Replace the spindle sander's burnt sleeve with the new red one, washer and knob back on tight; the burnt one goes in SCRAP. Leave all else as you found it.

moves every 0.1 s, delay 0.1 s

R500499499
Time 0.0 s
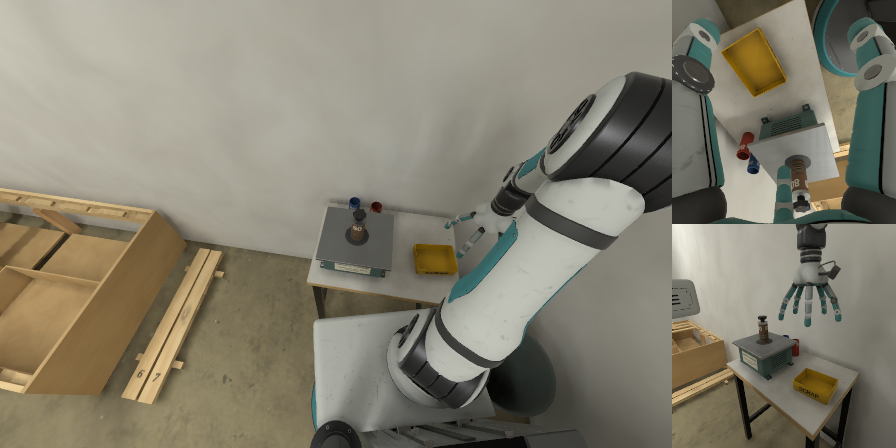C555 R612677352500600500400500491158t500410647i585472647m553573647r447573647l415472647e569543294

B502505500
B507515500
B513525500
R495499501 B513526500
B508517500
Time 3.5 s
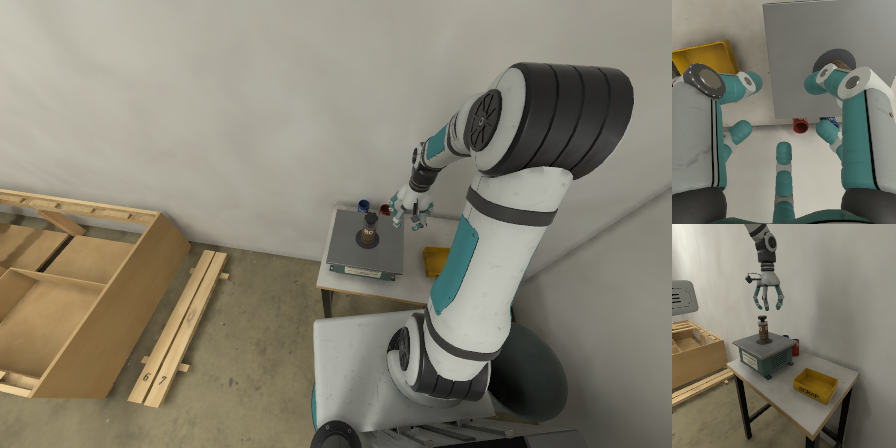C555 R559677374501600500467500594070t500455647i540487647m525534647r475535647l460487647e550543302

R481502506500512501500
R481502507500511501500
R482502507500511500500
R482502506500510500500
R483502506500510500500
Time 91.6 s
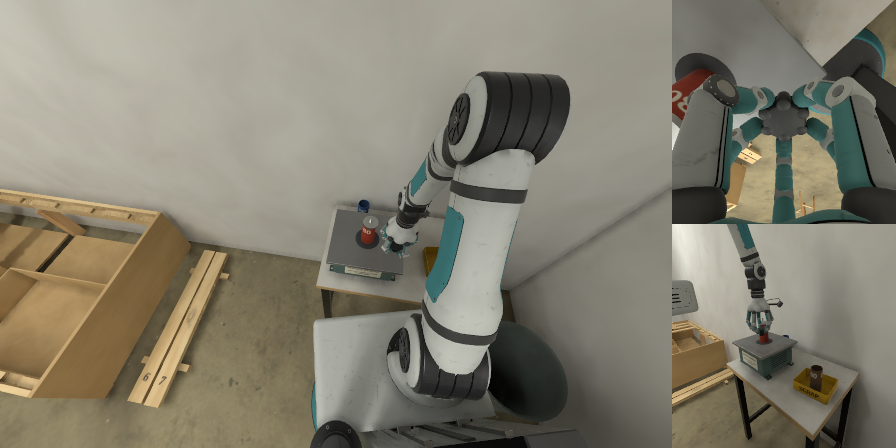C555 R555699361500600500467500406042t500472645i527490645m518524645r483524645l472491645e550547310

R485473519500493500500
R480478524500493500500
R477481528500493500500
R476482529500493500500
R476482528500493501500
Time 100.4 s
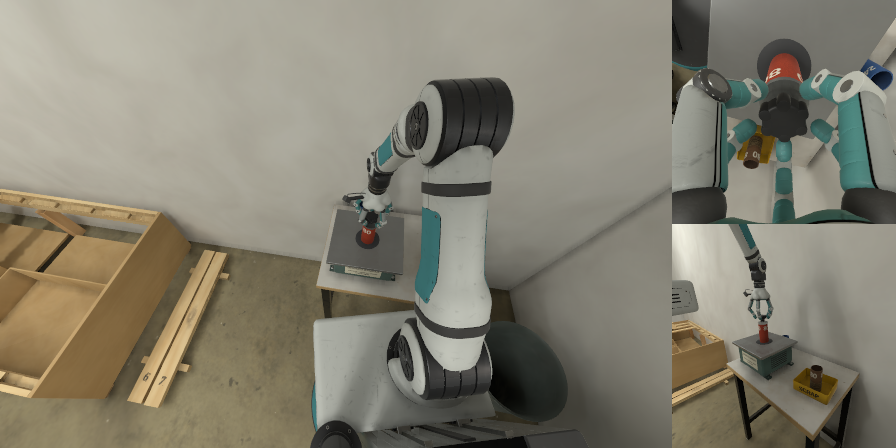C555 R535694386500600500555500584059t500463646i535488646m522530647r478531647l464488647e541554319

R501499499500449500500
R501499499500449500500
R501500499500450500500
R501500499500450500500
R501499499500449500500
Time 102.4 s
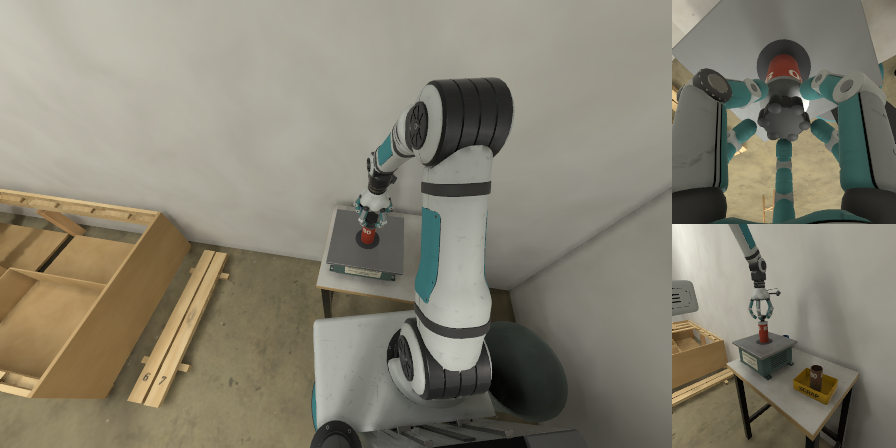C556 R535694386500600500490500401059t500463646i535488646m522530647r478531647l464488647e541554319

Rm500499500r501499500l501500500
R501499499500502500500t500503500i496501500m498496500r503496500l504501500
R501499499500506500500t500507500i493502500m495494500r505493500l507503500
R501500499500511500500t500510500i490503500m494492500r506491500l510503500
R501500499500526500500t500504500i495502500m497496500r503495500l505502500
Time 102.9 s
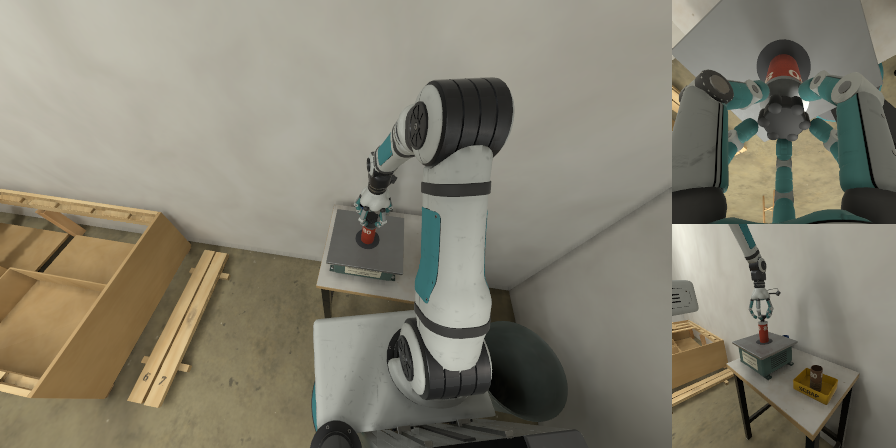C555 R535694386501600500483500401049t500467646i531490647m519526647r481526647l469490647e541554319

R501499499500543500500t500499500i500501500m500500499r503496500l505502500
R500499498500550500500t500503499i495503498m496495498r503496498l505501498
R500499499501550500500t500509497i487505495m492489495r507491495l512503495
R501499499501550500500t500514494i480507491m489484492r510486491l518505491
R501499499500551500500t500514494i480507490
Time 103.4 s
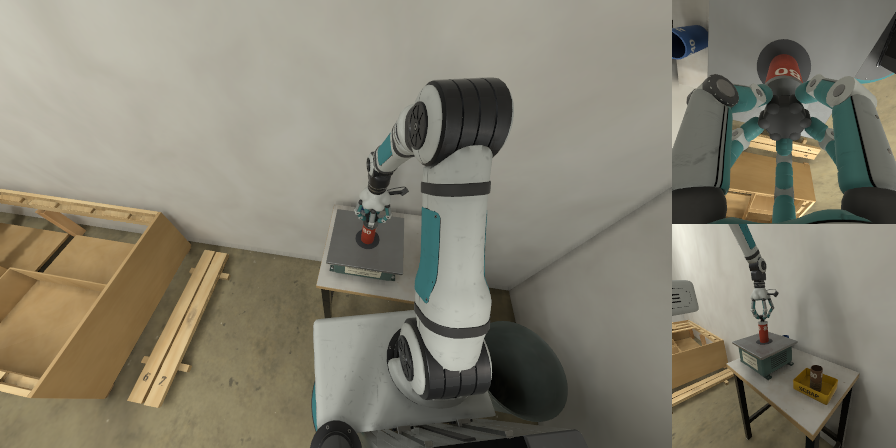C556 R535694386501600500416501446041t500470647i529490647m517523646r484522646l473492647e541554319

R501499499500551501500l517504491
R501498499500551500500l517503492
R500498499500551500500i481507491m492485492l517502492
R500498499501551500500
R501498499501551500500
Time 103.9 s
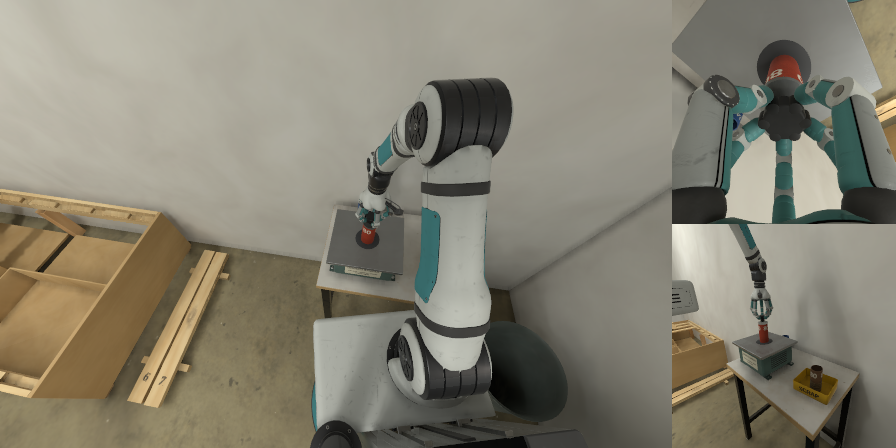C556 R535694386500600500408500539040t500470646i529490647m516523646r484521646l473492646e541554319

R501498499500550500500
R500498499500550500500
R500498499501551500500m493485493r509488493l517501492
R501498499501551500500
R501498500500551500500
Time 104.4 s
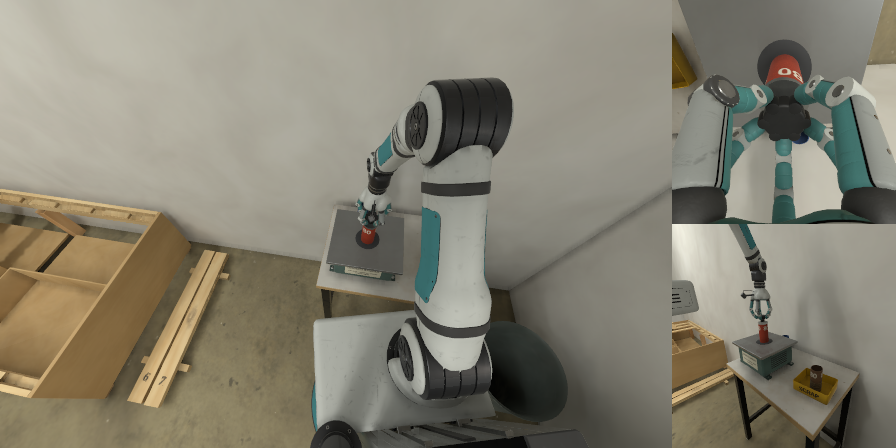C556 R535694386500600500480500598040t500470646i529490647m516523646r484521646l473492646e541554319

R500498500500551500500
R501498500501551500500
R501498499501551500500m494484493l518500492
R501498500500550499500
R501498500500550499500
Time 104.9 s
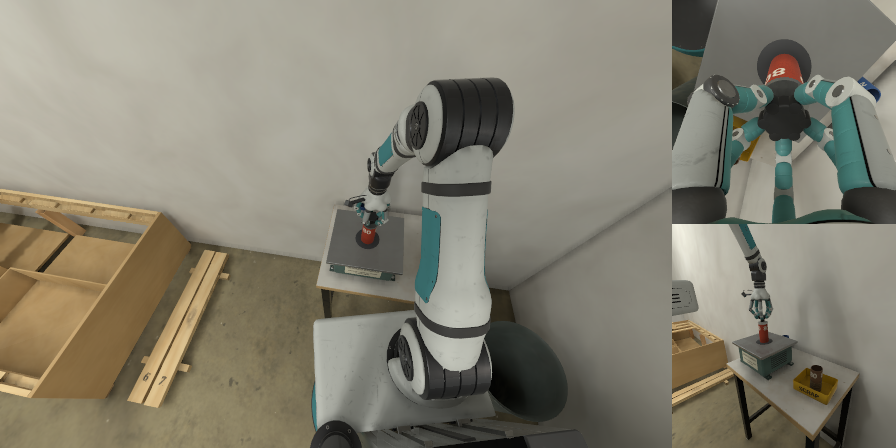C555 R535694386500600500570500571040t500470646i529490647m516523646r484521646l473492646e541554319

R501498500500551500500
R501498499500551500500
R501498499500551500500
R501498500500551500500r509489494l518500492
R501498500500551499500
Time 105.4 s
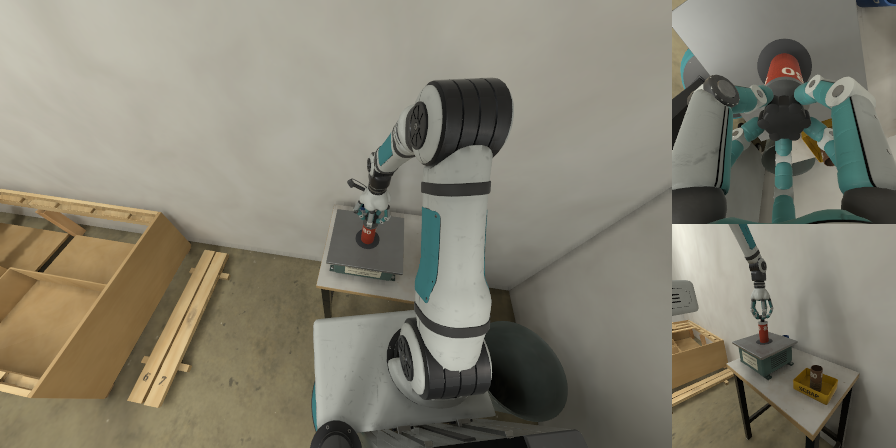C556 R535694386500600500598500483040t500470646i529490647m516523646r484521646l473491646e541554319

R501498499500550499500
R501498499500550500500
R501498499500551500500
R501498499500547500500
R501498499500529500500
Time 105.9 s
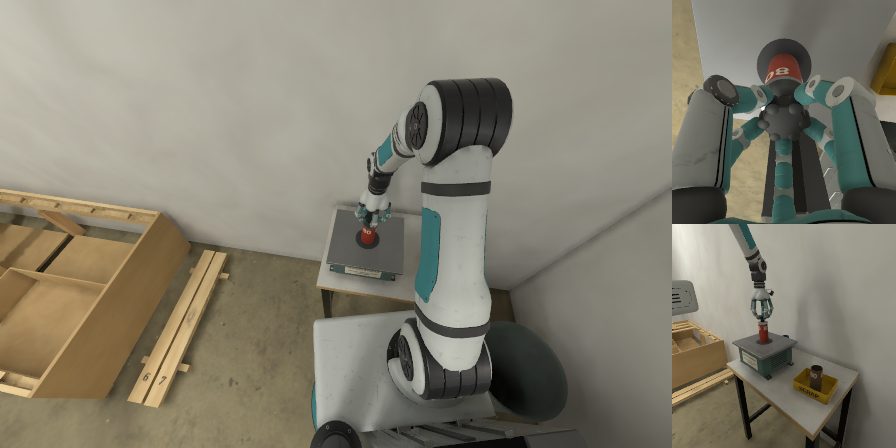C556 R535694386500600500542500409040t500470646i529490647m516523646r484521646l473491646e541554319

R501498499500510500500t500514494i480507490m495484493r508490494l518499492
hold
R501498499500500500500
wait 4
R502497499
hold
hold
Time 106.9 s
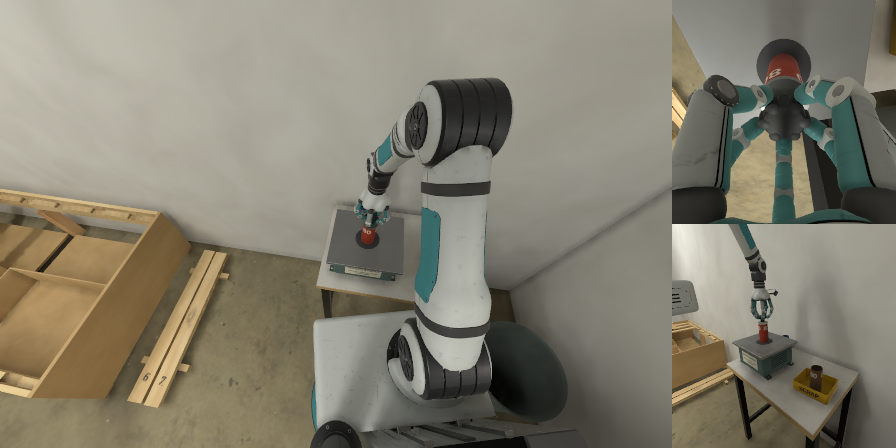C556 R535694386500600500526500403040t500470646i529490647m516523646r484521646l473491646e541554319

R502497499500499500500t500507497i489503496m498492497r504495498l509499497
R502497499500498500500t500499500i499500500m500499500r500499500l501500500
R501497499500498500500i501500500m501500500r500501500l499500500
R501498499500498500500m501500500
R501498499500497500500t500500499i500500499m501500499r500501499l500500499
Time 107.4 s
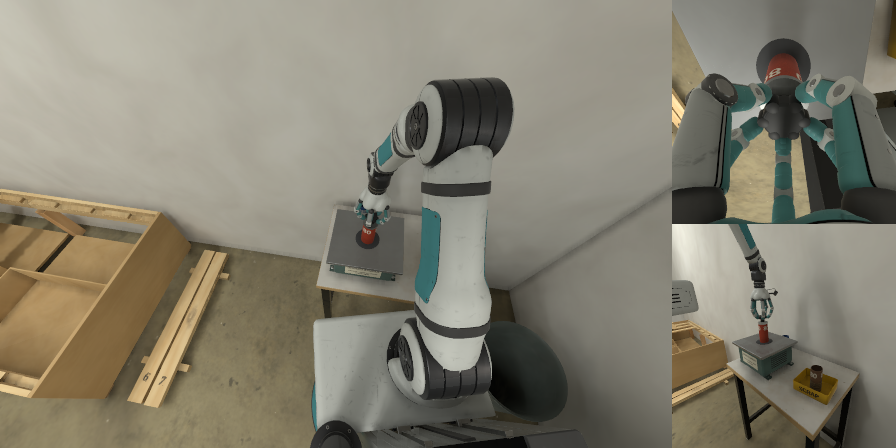C556 R535694386500600500529500404044t500468647i531489647m517524647r483522647l471491647e541554319

R501499499500495500500t500499499i501500499m501500499r500501499l499499499
R501499499500489500500t500495500i504498500m504504500r497504500l495498500
R501499499500482501500t500493500i506498500m506507500r495507500l493497500
R501500499500469501500t500496500i504499500m506507500l494498500
R501500499500456500500t500499500m503503500
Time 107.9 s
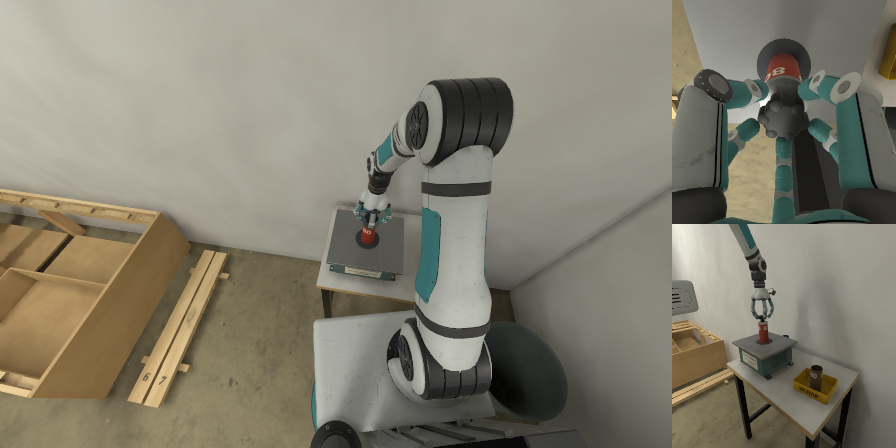C555 R535694386500600500557500418058t500462646i535488647m522530646r479528646l466489646e541554319

R501499499500450500500
R501499499500449500500m499499500
R501499499500450500500
R501499498500450501500
R501499499500449501500
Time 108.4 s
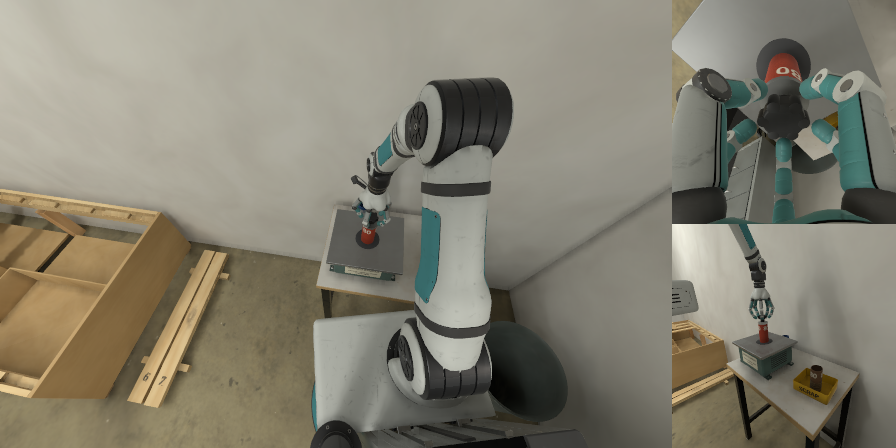C556 R535694386500600500600500500059t500462646i536488647m522531646r478530646l464488646e541554319

R501499499500449500500
R501499499500450500500
R501499499500450500500
R501499499500450500500
R501499499500449500500
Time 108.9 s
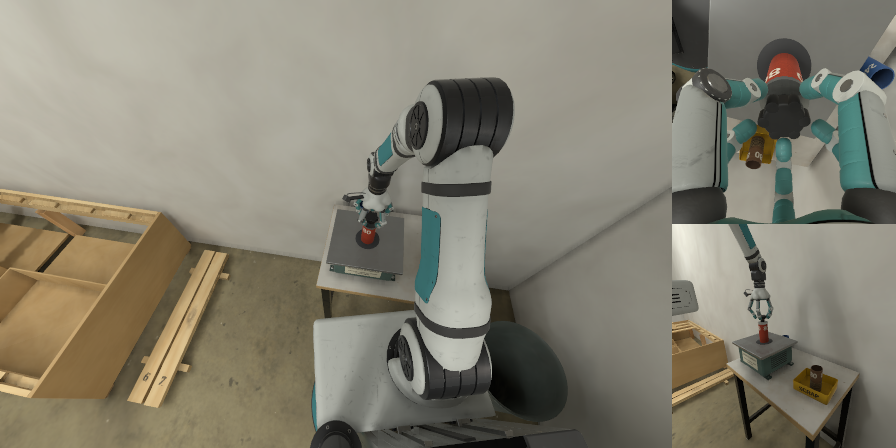C556 R535694386500600500557500582059t500462646i536488647m522530646r478530646l464488646e541554319

R501499499500449500500
R501499499500450500500
R501500499500450500500
R501500499500449500500
R501499499499449500500
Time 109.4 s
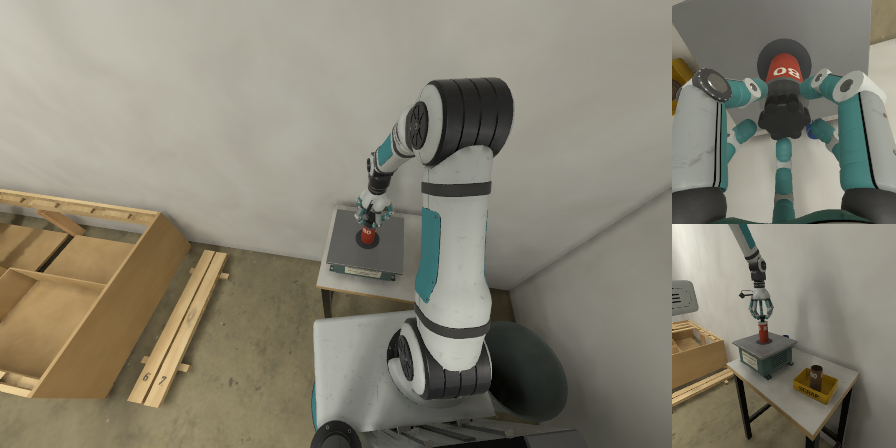C555 R535694386500600500464500593059t500462646i536488647m522530646r478530646l464488646e541554319

R501499499500450500500
R501499499500450500500
R501499499500449500500
R501499499500449500500
R501499499500450500500
